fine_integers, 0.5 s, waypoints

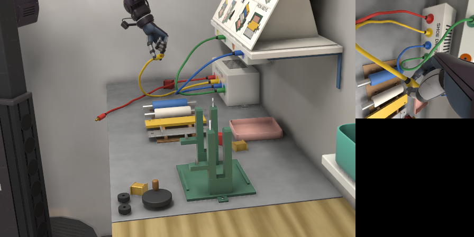R 187 -497 1010, -59 -26 -76, 74 -54 -40, 5, tips 11 28 104, 13 53 105, 6 37 53, -9 36 48, -18 35 44. Base. Camera -1516 -1297 1447, 86 37 -34, 38 -92 -5
18718,-49717,100967,-24667,-14669,10491,496,1122,2775,10408,1328,5315,10489,567,3746,5325,-868,3554,4763,-1804,3484,4351,0,0,0

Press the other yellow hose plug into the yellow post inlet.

26393,-50637,104332,-22034,-19714,11376,0,1425,4400,9814,1621,3718,9899,565,3745,5296,-868,3654,4663,-1801,3483,4257,5,17,4
